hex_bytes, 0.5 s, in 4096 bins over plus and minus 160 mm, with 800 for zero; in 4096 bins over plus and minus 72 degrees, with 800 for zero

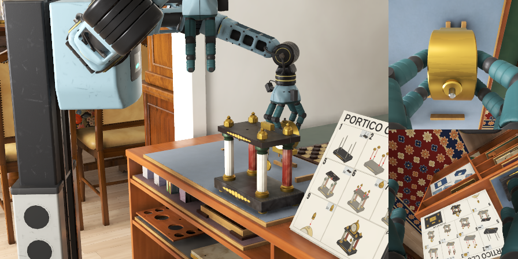R 9 179 1233, 0 100 0, 1 0 100, 112, tips 19 -66 131, 19 66 131, -19 66 131, -19 -66 131. L 255 477 1841, 0 100 0, 87 0 49, 37, tips 18 26 130, 19 -27 131, -19 -27 131, -19 26 131. Base. Camera 603, -1 25 97, 100 2 0

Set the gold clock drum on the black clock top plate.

8048007FF8008008000008008008008008008008008008008008008006515D03CE800800800CE1800800800800800800800800800800800800800800800
